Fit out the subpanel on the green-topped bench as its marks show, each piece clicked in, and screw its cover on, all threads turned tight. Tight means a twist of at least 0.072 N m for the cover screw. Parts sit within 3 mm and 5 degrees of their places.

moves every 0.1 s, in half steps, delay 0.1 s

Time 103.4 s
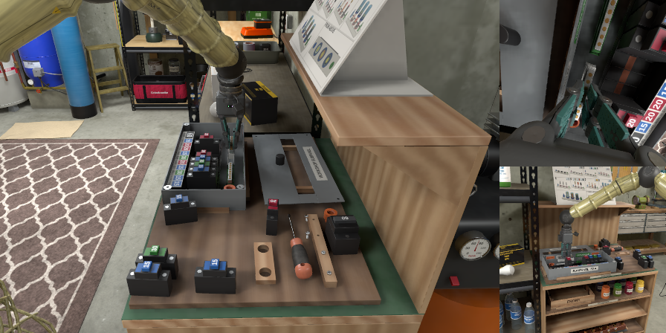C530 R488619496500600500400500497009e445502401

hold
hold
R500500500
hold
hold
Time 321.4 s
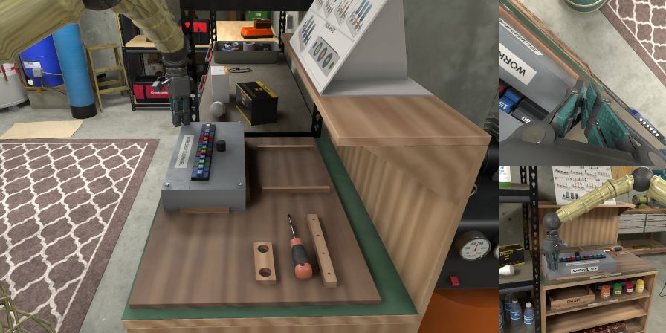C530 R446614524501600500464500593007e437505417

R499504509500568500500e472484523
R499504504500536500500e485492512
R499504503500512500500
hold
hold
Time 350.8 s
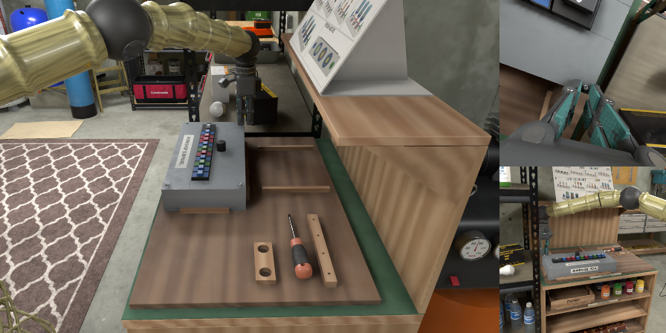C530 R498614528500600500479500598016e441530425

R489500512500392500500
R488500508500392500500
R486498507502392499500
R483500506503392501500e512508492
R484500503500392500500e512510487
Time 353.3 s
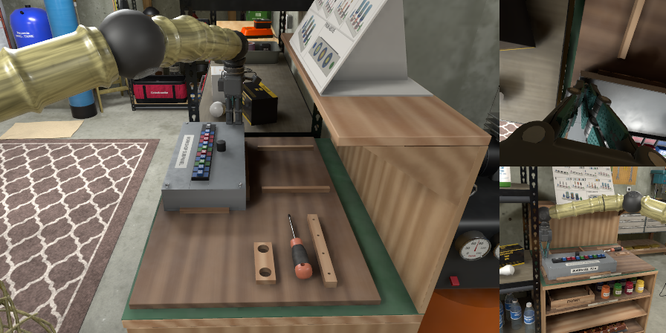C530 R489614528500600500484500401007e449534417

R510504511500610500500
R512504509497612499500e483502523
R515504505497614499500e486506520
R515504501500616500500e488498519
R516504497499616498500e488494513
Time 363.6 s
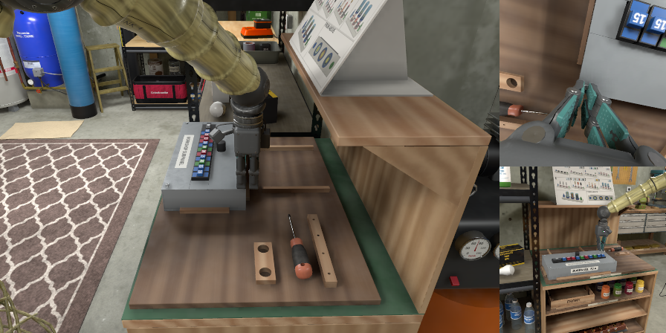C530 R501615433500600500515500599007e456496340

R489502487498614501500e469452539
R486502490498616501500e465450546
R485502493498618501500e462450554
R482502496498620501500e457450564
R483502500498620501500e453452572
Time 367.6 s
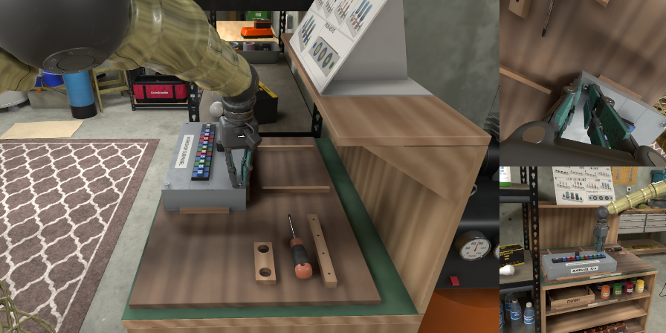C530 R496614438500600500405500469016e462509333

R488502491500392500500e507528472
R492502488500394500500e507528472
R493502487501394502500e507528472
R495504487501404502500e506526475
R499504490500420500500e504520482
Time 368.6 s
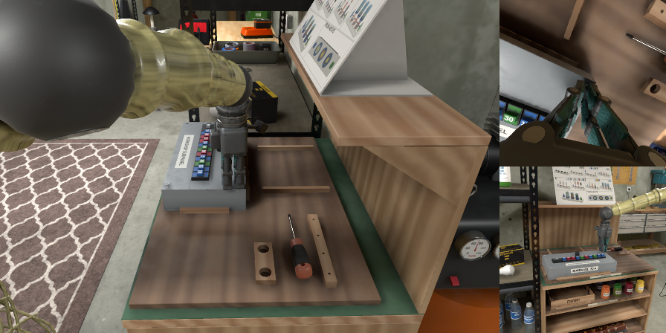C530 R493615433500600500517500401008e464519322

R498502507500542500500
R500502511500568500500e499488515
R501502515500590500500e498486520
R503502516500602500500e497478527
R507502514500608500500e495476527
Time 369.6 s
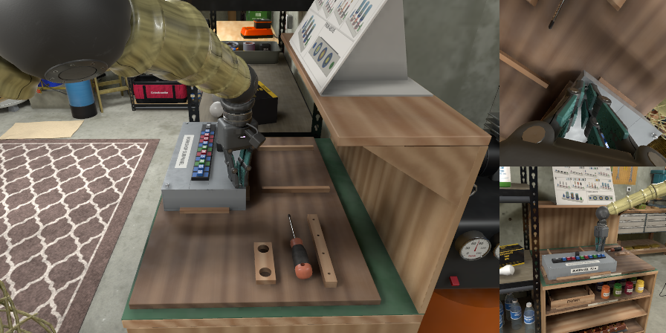C530 R496615438500600500404500472007e462509333

R514502497498614501500e486466526
R513502493500614500500e485466524
R511502490497614499500e482462526
R508502487497614499500e480460526
R505502485497616499500e478460527
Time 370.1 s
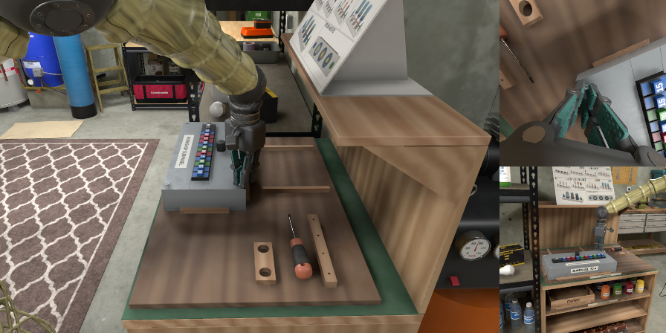C530 R500615437500600500429500570007e458501339

R503502484498616501500e477456530
R498502484498614501500e472452533
R494502483498616501500e469452539
R492502484498618501500e465452544
R488502485498620501500e463450551
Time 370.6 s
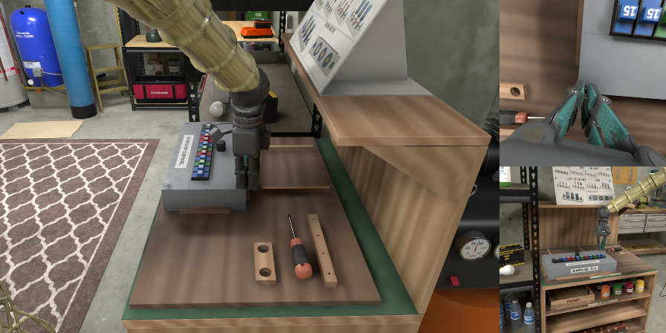C530 R501615432500600501528499596007e452489346

R485502488498620501500e459450559
R482502491498620501500e455452565
R482502496498620501500e453458572
R480502498498620501500e452462579
R484502502498610501500e447464589
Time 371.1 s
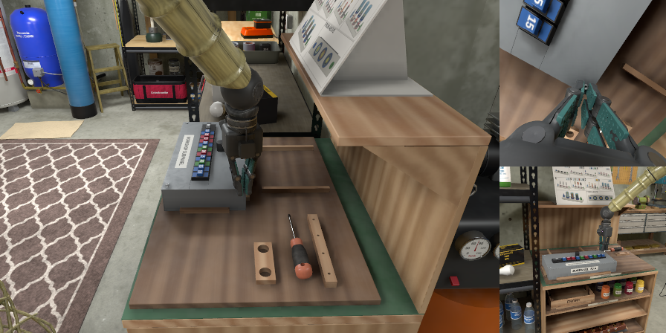C530 R498615429500600501599499516007e440476362

R486502503498588501500e439470604
R491502503498560501500e446480593
R496502501497528499500
hold
R500502500500500500500
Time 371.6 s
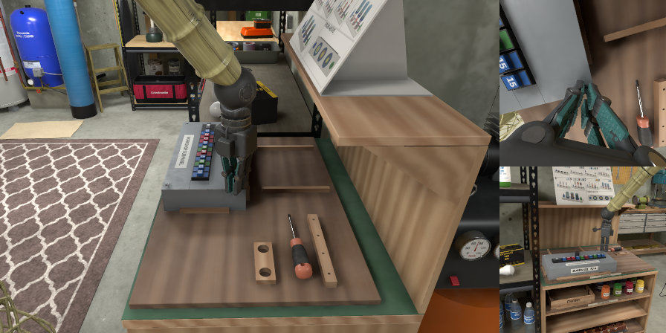C530 R495615430500600500586500449007e428469382

hold
R500502500500500500510
R500502500500498500508
hold
hold
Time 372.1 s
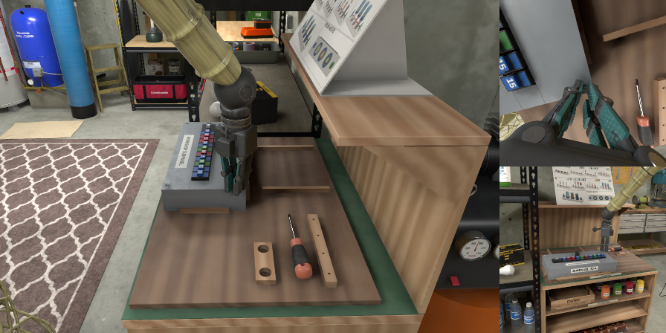C530 R495614430501600501586500449016e428469382

R500502500498488501500
R504500499498462501500
R508498497500430500500
R514498497500402500500e545518429
R517498500500386500500e553528417
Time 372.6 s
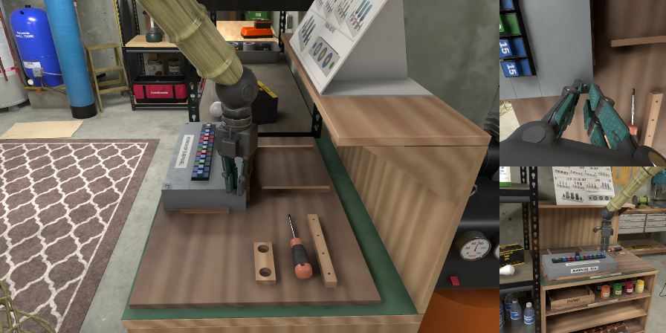C530 R495614430500600500597500474015e430470377

R517500505500382500500e553536422
R514500510500380500500e549540428
R513500512501382502500e547544435
R511498513501382502500e544546440
R507500514500380500500e542548445
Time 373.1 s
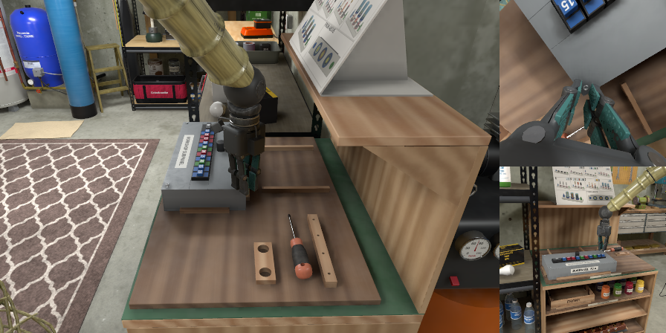C530 R499614431501600500575500566015e444480358

R502502516500380500500e538548452
R498500520500380500500e534548458
R496500518500382500500e530546464
R493500515500386500500e527542467
R490500514500386500500e523540469
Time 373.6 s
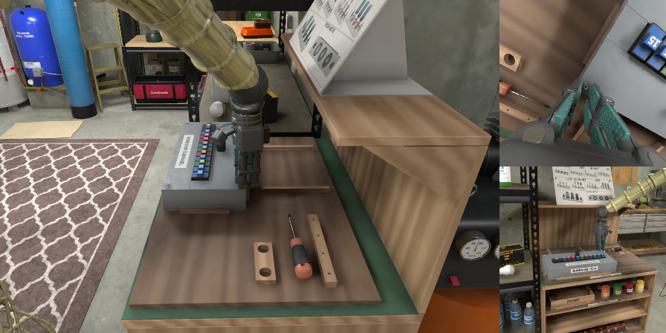C530 R501614435501600499463501593015e454493345

R485500512501386502500e522540471
R484500510501386502500e520538472
R483500506500386500500e517534471
R482500502500388500500e515534471
R483500500500388500500e513532470
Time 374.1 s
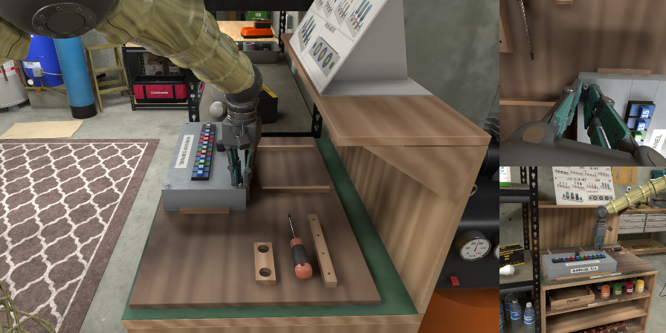C530 R497614438501600500401501512015e459503337

R484500497501390502500e511530471
R485500493501392502500e511530471
R488502489500392500500e509530471
R490504489500392500500e509530471
R492504488500396500500e507528472
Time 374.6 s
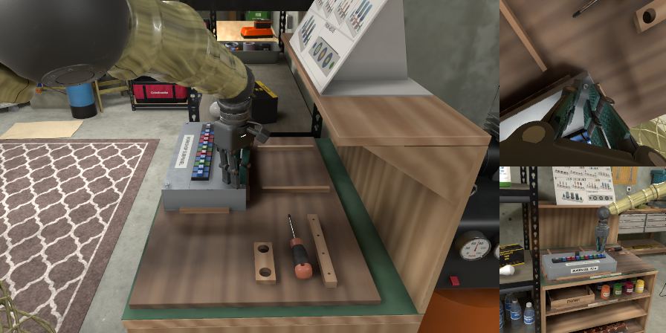C530 R494614436501600500439501421016e462511329

R495504487500402500500e506526475
R498504488500418500500e505522479
R501504491500442500484e504516486
R501504496500472500500e502508495
hold
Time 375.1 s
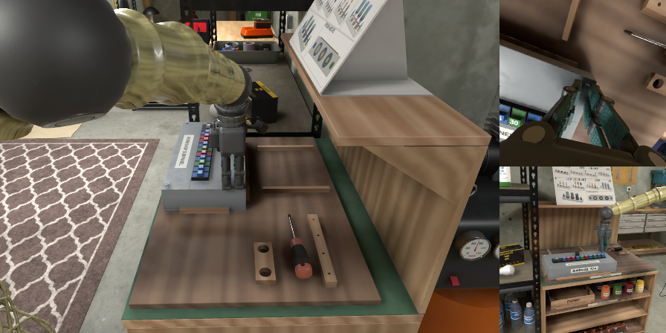C530 R492614433501600501514500401015e464517323

R499502503
R499502504500514500500
R499502509500538500500
R500502513500566500500e498488520
R501502515500588500500e498486524
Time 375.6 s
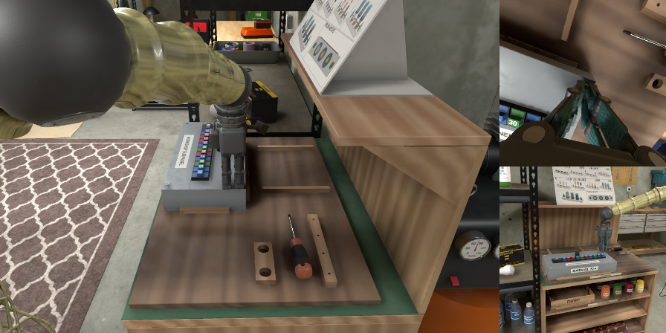C530 R493615433501600500505500400007e464516324

R503502516500602500500e495478527
R507502514500608500500e494474530
R509504514500610500500e492472531
R512504511500610500500e491470529
R513504508500610500500e490472527
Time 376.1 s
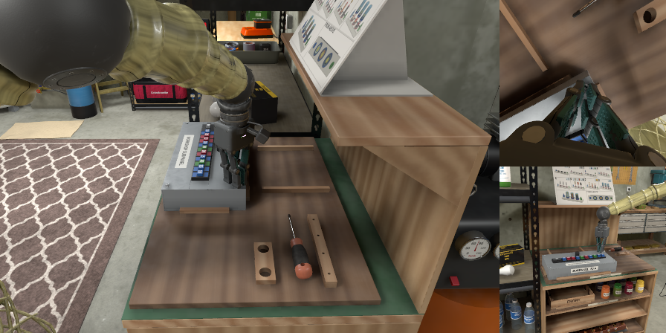C530 R494615437500600500424500435007e462510331

R514504504499610498500e489470527
R515504499499612498500e487468528
R514504497500616500500e485466529
R513504493500616500500e482462532
R511504490499616498500e480462528
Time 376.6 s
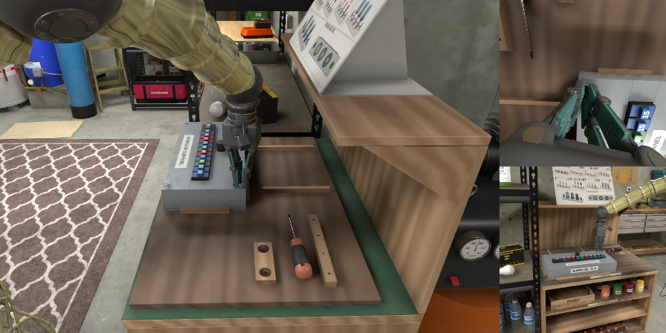C530 R498615438500600500405500532007e459502338

R508504487497616499500e478460529
R505504485498618501500e476458534
R502504482498618501500e471454538
R498504482497620499500e468452541
R494504483497622499500e465452546
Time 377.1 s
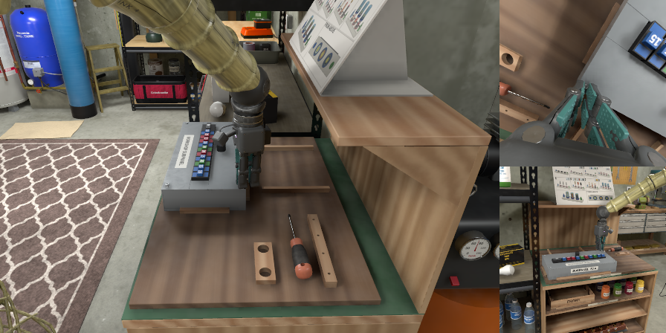C530 R501615434500600501484499599007e453491346

R490504484498620501500e462450554
R486504486498620501500e458452560
R483504489498622501500e456454567
R482504491498620501500e453456572
R482504496498620501500e450460579
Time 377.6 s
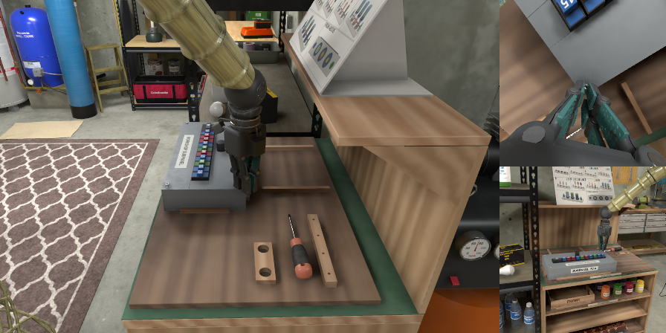C530 R499615430501600501582499557007e443478359

R481504500498622501500e447466585
R482502502498610501500e452474581
R487504505498590501500e454482580
R491502505498562501500e458488574
R497502503498530501500e476496545
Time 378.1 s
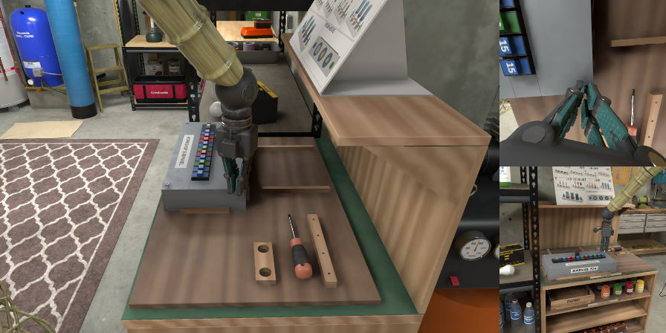C530 R495615430500600501592500461007e430470379

hold
R500504500500500500500
hold
hold
R500502500500500500510
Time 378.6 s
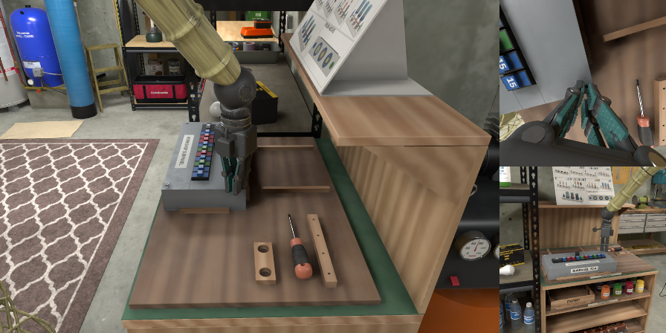C530 R494615430500600500586500449007e427469384

R500502500500500500508
hold
hold
R500502500500486500500
R504500499500462500500
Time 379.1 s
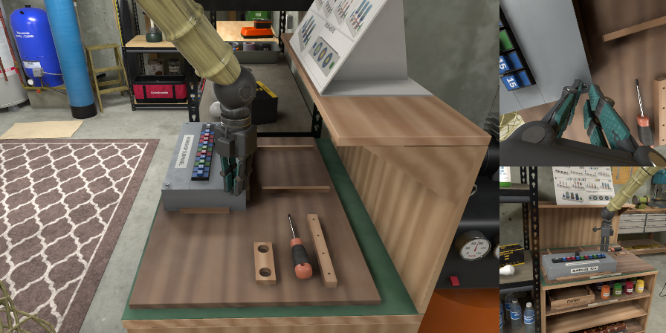C530 R495615430500600500586500449015e427469384

R509498497498432501500
R515498499500402500500e544518433
R515500501500386500500e552526420
R516500503500382500500e553532422
R515500507500382500500e550538427
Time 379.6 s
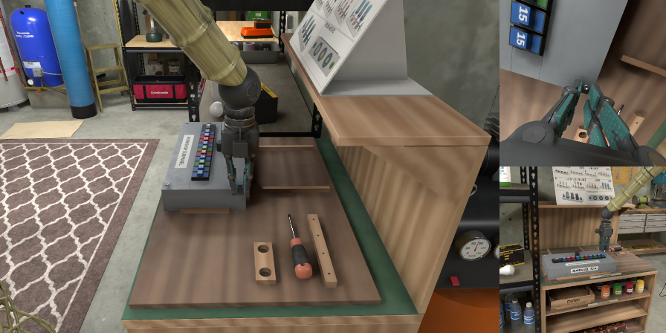C530 R497614430500600500599500517015e435473371

R513500512501382502500e548542432
R510500516501380502500e546546437
R508500516500382500500e542546445
R504500518500382500500e538548451
R500500517500380500500e535548456
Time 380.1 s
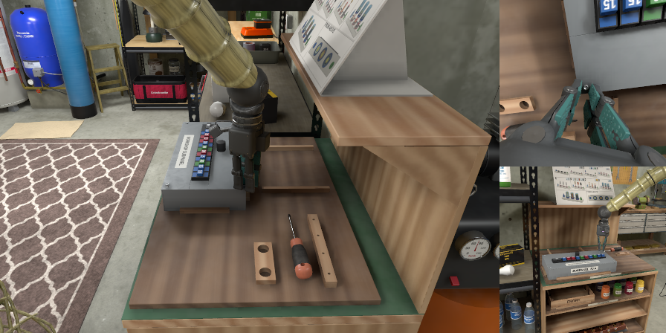C530 R501614433500600500528500596015e448484353

R495500517500380500500e532546459
R491500516500384500500e528542465
R488500515501388502500e525542470
R486500514501386502500e522540471
R484500510500386500500e519536470
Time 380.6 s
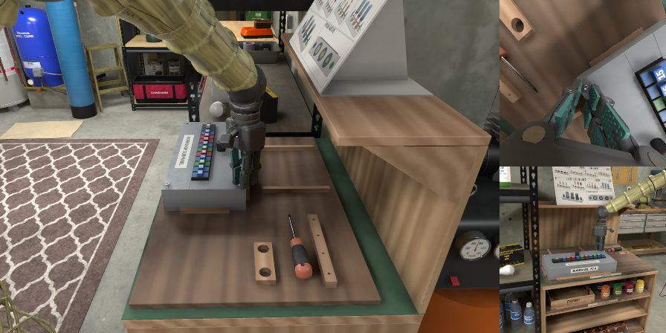C530 R500614437500600500428501569015e456496343

R483500506500386500500e517536471
R484500502500388500500e515532469
R482502498500390500500e515532469
R484500497501392502500e512532468
R487502492501392502500e511532471
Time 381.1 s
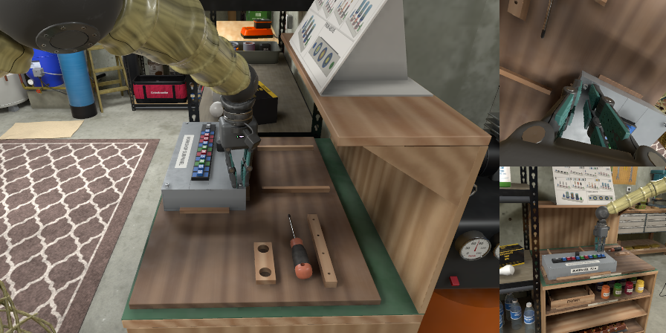C530 R495614438501600500404501471015e461505335

R488502489500390500500e510530469
R490502489500392500500e509528471
R492504488500394500500e509530471
R495504487500404500500e508530474
R498504488500420500500e505522479
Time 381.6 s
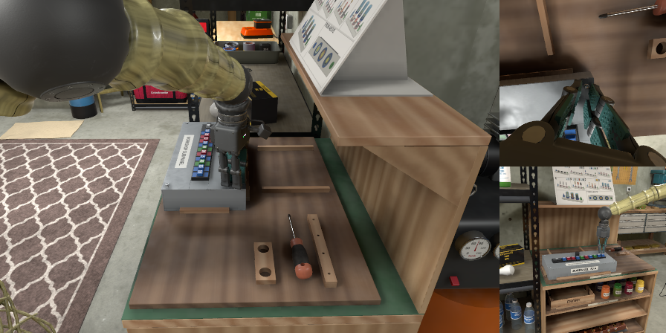C530 R493614435501600500474500404015e463513327

R499504492500442500485e502514489
R501504496500472500500e502510495
R502504499500492500500
hold
R499504504500514500500
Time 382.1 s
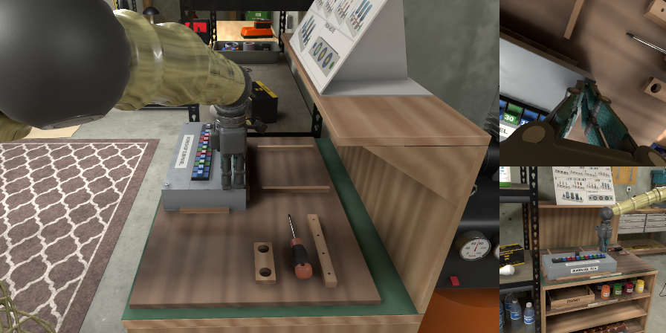C530 R492615433501600500517500401007e464517323

R501504508500540500500
R500504513500566500500e497484520
R503504516500588500500e496480525
R505504515500602500500e496476529
R509504514500608500500e494474532
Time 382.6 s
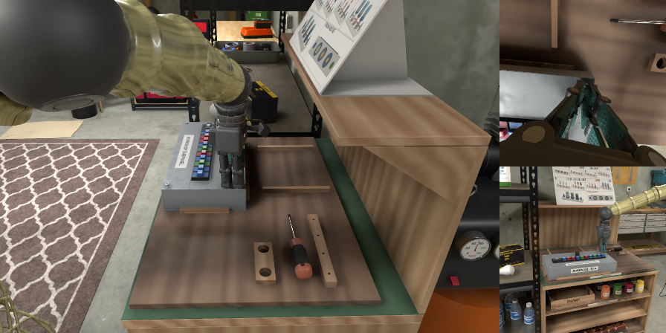C530 R492615434501600500483500401007e463514327

R511504513500610500500e492472531
R514504510500612500500e490472531
R515504505499612498500e490472531
R516504503499614498500e487468530
R516504498500616500500e485464531
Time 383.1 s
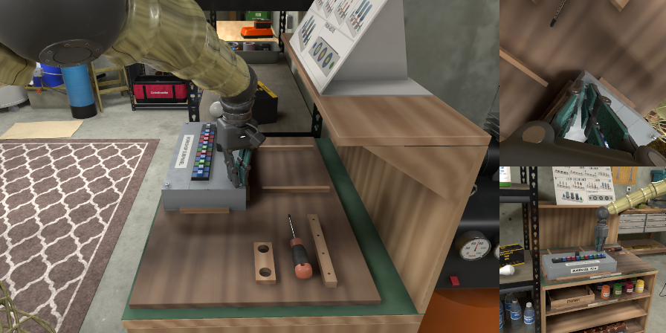C530 R495615438500600500405501469007e461506335

R515504495498618501500e484464531
R514504491497618499500e482464532
R511504488497618499500e480460533
R507504485498616501500e478458533
R505504483498618501500e475456537
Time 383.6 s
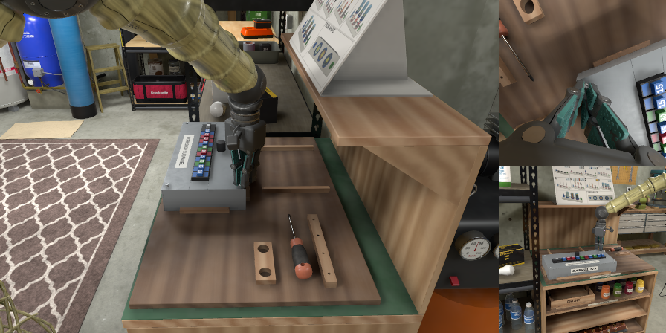C530 R500615437501600501427500568007e457497342

R500504483498622501500e471456538
R496504482498622501500e467452544
R491504482498622501500e462450549
R488504485498622501500e460452555
R485504486496622501500e458454562
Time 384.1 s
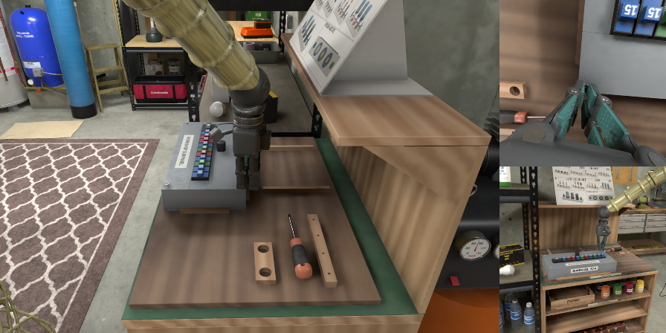C530 R501615432501600501528499596007e449485351

R481504490498620501500e456456569
R481504494498622501500e452458574
R480504497498622501500e450464581
R479504501498622501500e447470585
R482504504498612501500e452478581
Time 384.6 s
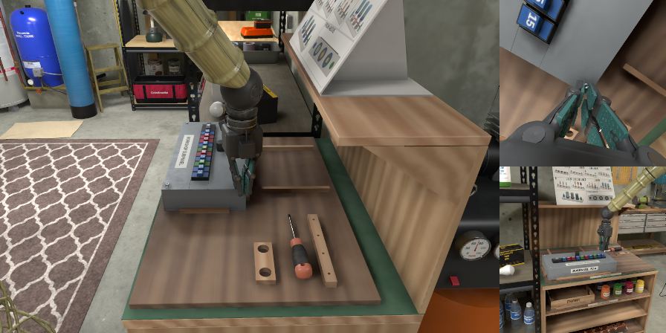C530 R498615429501600501598499517007e436473368

R486504507498592501500e454484580
R491504505500562500500e458490574
R495504504500532500500e474496547
R499504503
hold
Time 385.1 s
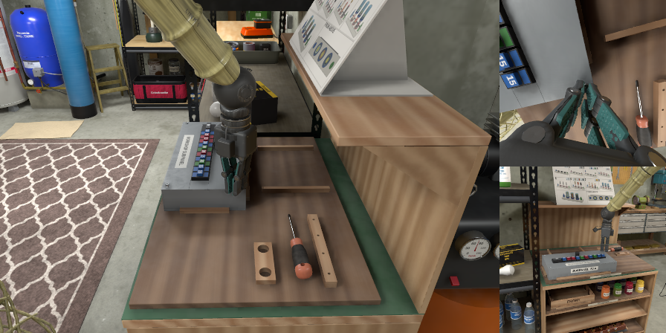C530 R494615430500600500587500450007e426469385

hold
R501504502500500500510
hold
hold
hold
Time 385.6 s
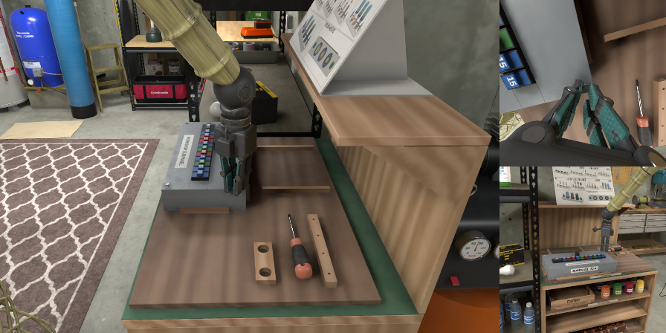C530 R495614430501600500587500450017e426469385

hold
hold
R499492503
R497478503500494500500
R490464501500470500500
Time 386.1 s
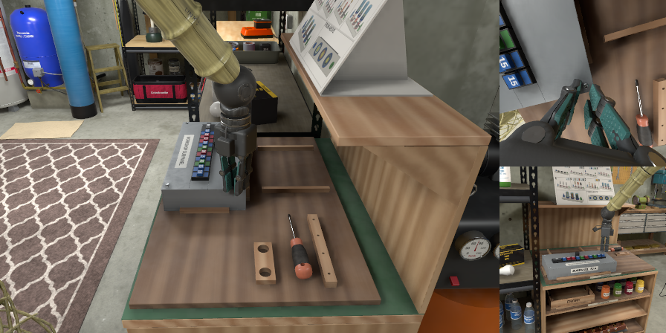C530 R494614430500600500587500451017e425469385

R481460500500444500500
R477470500500422500500e508484438
R473480503500410500500e518494430
R471488502498404501500e523500432
R471492502498402501500e525506434
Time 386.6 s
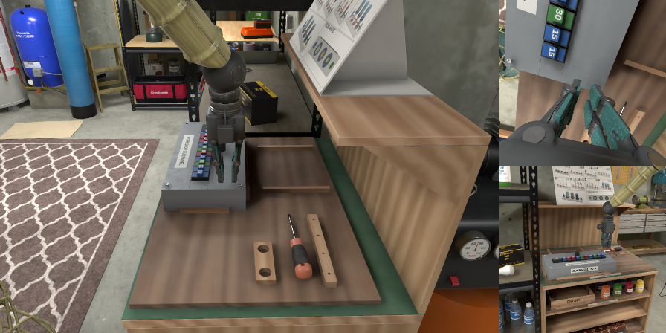C530 R489606430501600500599499513017e425464373

R469496503501404502500
R469498503501404502504
R471500502501404502500e530518441
R469500503501402502500e534524439
R469500503500402500500e532528440
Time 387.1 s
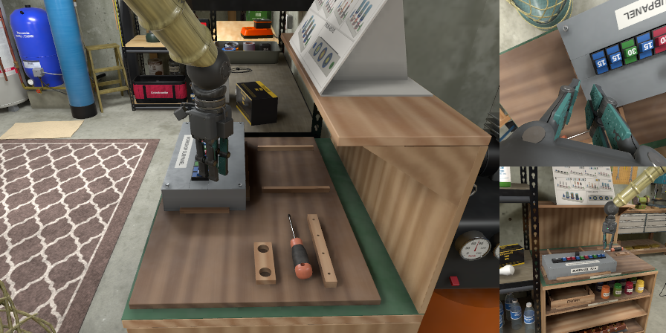C530 R481605431500600500550500586021e432467356

R471500502500404500500e531530444
R471500502500404500500e531532449
R469500503501402502500e529532451
R469500503499404503500e529534456
R471500502500404500500e528536458
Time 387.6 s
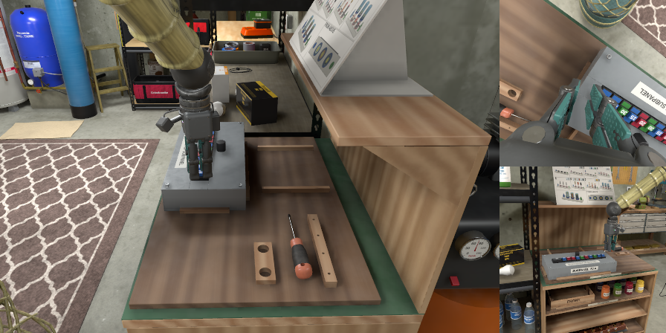C530 R473605431500600500462500592021e440475341

R469502503500404500500e526536461
R469500503501402502500e525536463
R469500503501402502500e525536468
R471500502500404500500e522536471
R469500503500404500500e520534474
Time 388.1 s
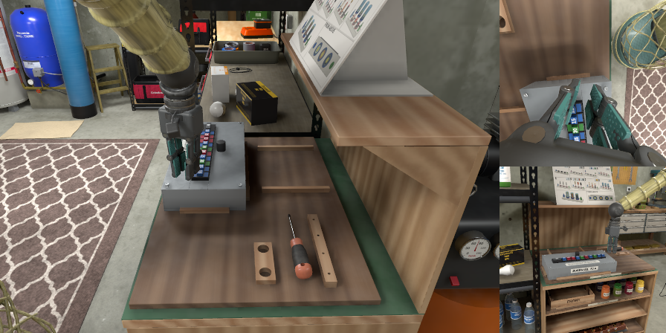C530 R465605431500600500404500526021e447484331

R469500503501402502500e519534476
R472500504501402502500e520534478
R469502503500402500500e519534483
R469502503500404500500e516530486
R469504503501404502500e517532488
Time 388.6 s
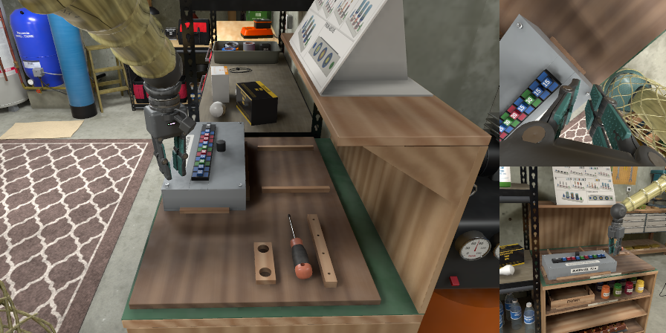C530 R457605432501600500420501440021e452493325

R469508503501404502500e517532488
R473514501500406500500e516532492
R475518502500420500500e515528499
R480520503500438500500e513524502
R488520502501462502500
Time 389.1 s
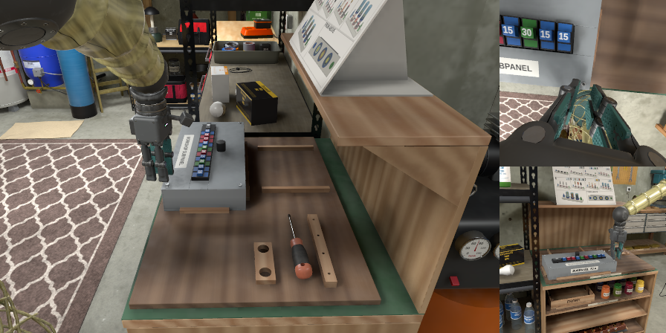C530 R450608432500600500490500401021e457501323

R494518500501484502500
R498510501
hold
R498500501
hold
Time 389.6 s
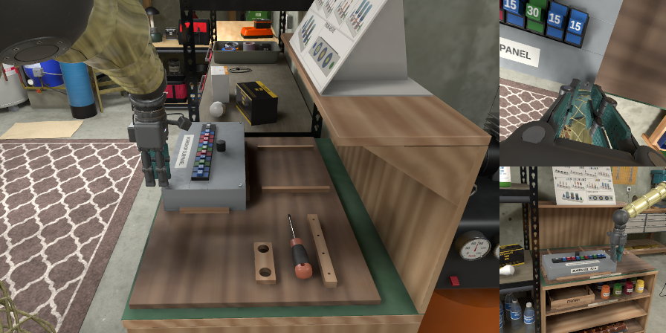C530 R449612432500600500502500400021e458504324

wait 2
R502502499
R504506499
R502510499
R500514500
R500512500
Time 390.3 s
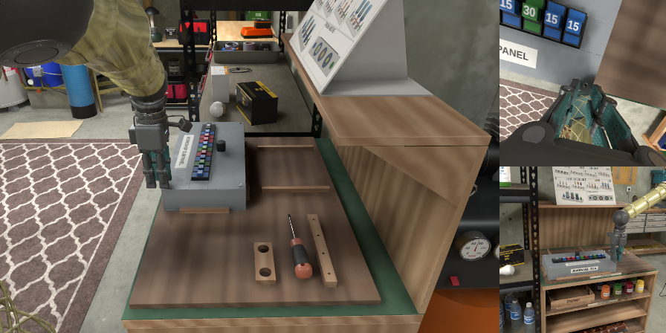C530 R449613432500600500502500400021e458505324

R500506500499500498478
hold
R498502501500500500500
hold
R500500500500504500500
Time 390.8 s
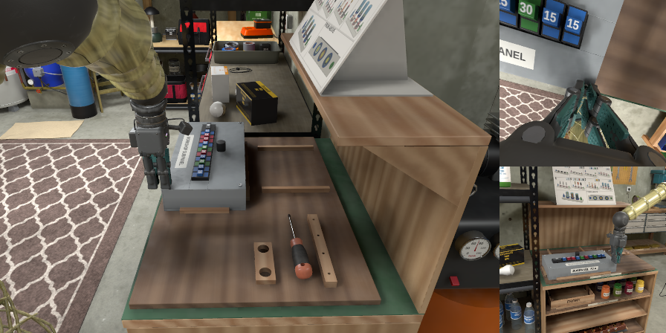C530 R449615432500600500502500400008e459505324

R499500504500526500500
R501500508498554501500e496488514
R504500511498582501500e493480522
R507500513500600500500e490472525
R508500512499608498500e487466528
